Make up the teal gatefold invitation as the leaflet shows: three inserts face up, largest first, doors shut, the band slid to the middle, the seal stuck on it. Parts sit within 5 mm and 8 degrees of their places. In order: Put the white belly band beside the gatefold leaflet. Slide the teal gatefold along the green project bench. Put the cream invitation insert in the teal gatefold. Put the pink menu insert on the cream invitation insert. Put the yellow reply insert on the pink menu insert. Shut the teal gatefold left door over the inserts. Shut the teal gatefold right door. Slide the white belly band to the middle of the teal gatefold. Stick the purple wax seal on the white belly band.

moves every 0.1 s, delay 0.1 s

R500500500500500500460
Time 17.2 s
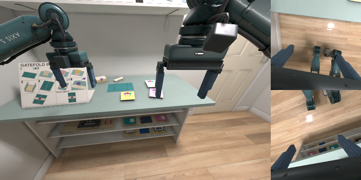C530 R531536305500600500400500500110e598515295 L443543333499600499600501500110e393521288

R506503504500503500460e507499495
R516509510500508500460e517496486
R526514517500512500460e525495478
R533518522500516500500e528495473
R537520525500518500500e527498473
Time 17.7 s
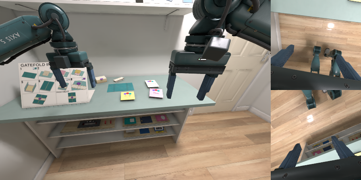C530 R539540310501600500401501513075e604514290 L443543333499600499600501500110e393521288

R539521526500518500500e523506480
R539521526500518500500
R539521526501518500500
R538521526501518500500
R538521526500519500500
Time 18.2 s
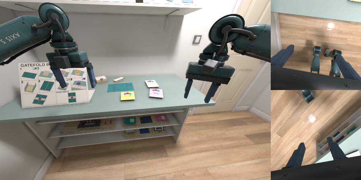C530 R560552324500600500411500545058e616518280 L443544333499600499600501500110e393521288

R538521526500519500500
R538520525500518500500
R539520525501518499500e506508495
R539521526501518499500e503506498
R538521526501518500500
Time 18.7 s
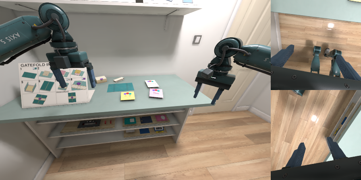C530 R581563338500600500432500573058e621525277 L443544333499600499600501500110e393521288

R538521526500519500500
R538521526500519500500
R538521526500518499500
R537521526501518499500
R538520526501518500500
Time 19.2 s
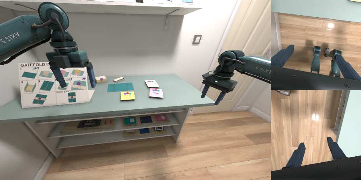C530 R601574351500600499460501592058e620529279 L443543333499600499600501500110e393521288

R538521526501518500500
R537521526500518500500
R533518524500516500500
R526515520501513499500
R516509512501508499500
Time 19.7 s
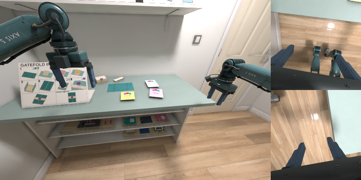C530 R621585364499600499491501600058e612534289 L443543333499600499600501500110e393521288

R506504505
R500500502
hold
hold
hold
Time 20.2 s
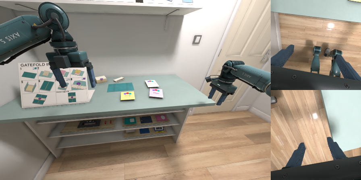C530 R624587366500600500496500600058e609535293 L443543333499600499600501500110e393521288

B501500501
B504500506
B511500516
B519500529
B527501540
B533502549
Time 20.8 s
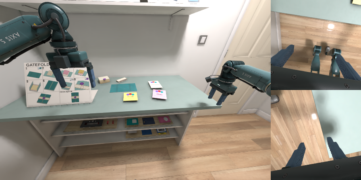C529 R624586367500600500496500600058e609535293 L443543333499600500600501500110e393521288

B539502557
B544502565
B548503571
B550504575
B552504579
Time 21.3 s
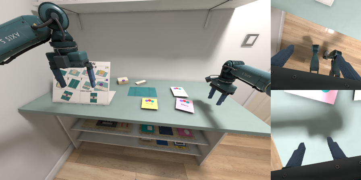C530 R623587366500600500496500600058e608535293 L442543333499600499600501500110e392521288

B553504580
B553504579
B551504577
B548504573
B545503567
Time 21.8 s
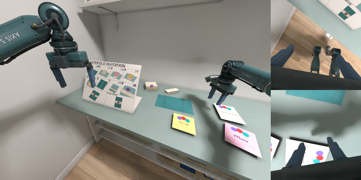C530 R623587366500600500496500600058e609535293 L443543333499600499600501500110e393521288

B541502560
B535501552
B528501543
B521501533
B514501521
